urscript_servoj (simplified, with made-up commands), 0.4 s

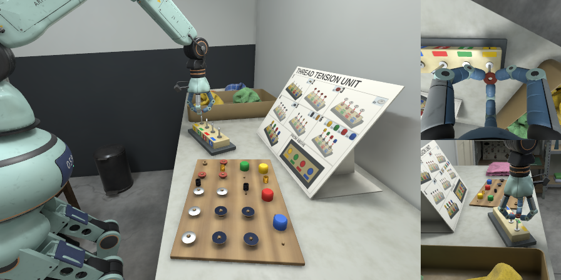R joints -9 43 85 -2 45 -49, 549 92 854, 0 -1 -100, 50 87 -1, 20, tips 0 -19 132, 15 8 132, -15 8 132. Torso joints 272. Camera 237 -686 1118, 37 83 -43, 90 -43 -5
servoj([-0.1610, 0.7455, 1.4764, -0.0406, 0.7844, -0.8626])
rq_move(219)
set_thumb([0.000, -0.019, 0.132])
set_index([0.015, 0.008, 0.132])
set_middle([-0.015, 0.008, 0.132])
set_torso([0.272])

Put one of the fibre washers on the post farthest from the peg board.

servoj([-0.1610, 0.7573, 1.4732, -0.0299, 0.7757, -0.8671])
rq_move(245)
set_thumb([0.000, -0.017, 0.131])
set_index([0.011, 0.006, 0.130])
set_middle([-0.011, 0.006, 0.130])
